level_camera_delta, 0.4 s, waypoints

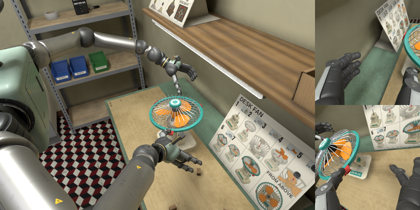R 21 639 572, 45 56 69, 57 42 -71, 110, tips 0 -65 145, 23 103 129, 0 63 146, -23 102 129. L 114 609 979, 77 52 -37, -57 29 -77, 105, tips 0 98 131, 23 -25 146, 0 -24 147, -23 -25 147. Base. Camera 850, -6 61 79, 100 10 0

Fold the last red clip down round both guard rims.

R501528501500500500499t500500500i500500501m500500500r500500500 L500504491500500500500t500500500i500499500m500500500r500500500 B500500500
